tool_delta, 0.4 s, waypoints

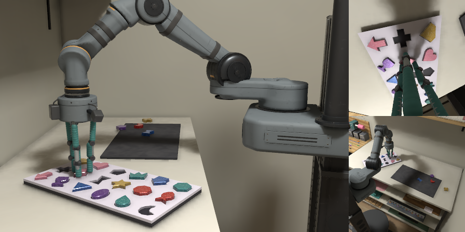R -253 342 942, 0 100 0, 3 0 100, 32. Base. Camera 1197, 0 20 98, 100 0 0

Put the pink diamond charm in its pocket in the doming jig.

R500500504500500500491 B500500500
